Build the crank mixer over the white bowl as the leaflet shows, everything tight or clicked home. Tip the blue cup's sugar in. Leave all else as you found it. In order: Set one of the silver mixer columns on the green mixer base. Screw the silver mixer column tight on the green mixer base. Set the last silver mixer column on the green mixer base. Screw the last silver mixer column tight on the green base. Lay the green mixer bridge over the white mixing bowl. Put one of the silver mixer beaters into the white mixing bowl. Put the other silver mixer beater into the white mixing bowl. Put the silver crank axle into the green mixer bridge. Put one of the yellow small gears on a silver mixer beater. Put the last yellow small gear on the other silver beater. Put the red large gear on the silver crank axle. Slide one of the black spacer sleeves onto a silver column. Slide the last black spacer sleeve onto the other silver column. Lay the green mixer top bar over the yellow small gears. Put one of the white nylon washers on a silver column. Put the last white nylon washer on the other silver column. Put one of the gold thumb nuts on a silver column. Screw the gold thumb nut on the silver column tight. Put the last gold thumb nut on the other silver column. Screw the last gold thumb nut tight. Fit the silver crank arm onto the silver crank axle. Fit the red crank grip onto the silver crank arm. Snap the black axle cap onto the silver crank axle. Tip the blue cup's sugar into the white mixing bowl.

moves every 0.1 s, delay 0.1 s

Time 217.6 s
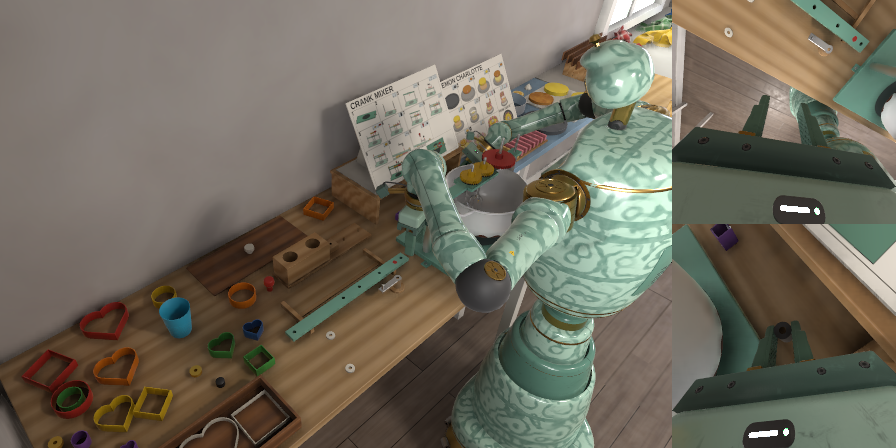C540 R604770629436573478468500595021e702693628 L546708475500600500552500585040e565667407

R505468498 L500500499
R508458497499499500500
R511452497499498500500
R513449496500498500500e521472500
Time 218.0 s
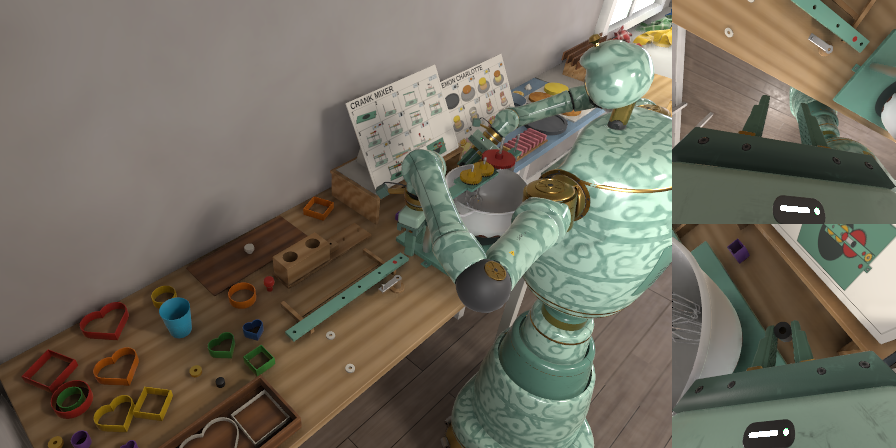C540 R608755629436573478468500595021e708685629 L546708475500600500552500585040e565667407

R515448496500498500500e523474498
R516448495499498500500e523479496
R518450494499497500500e524481494
R522452494
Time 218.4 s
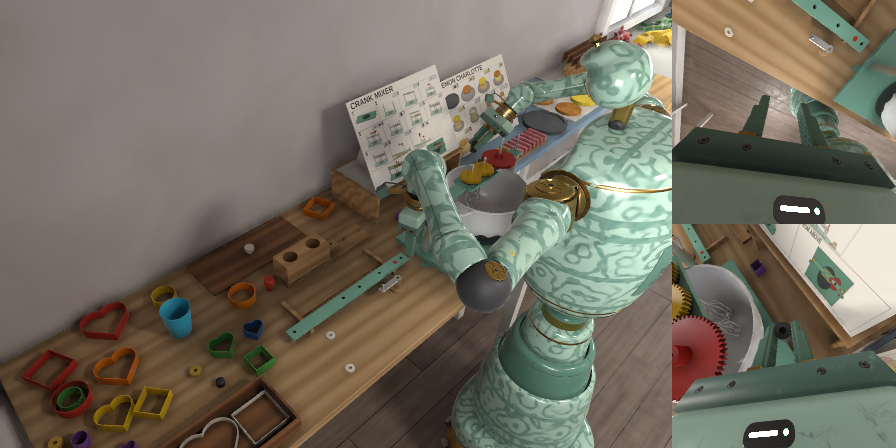C540 R614732628436573477465500594021e718674628 L546708475500600500552500585040e565667407

R529456493500496500500
R537463491500495500500
R542468489499495500500
R544473489499495500500
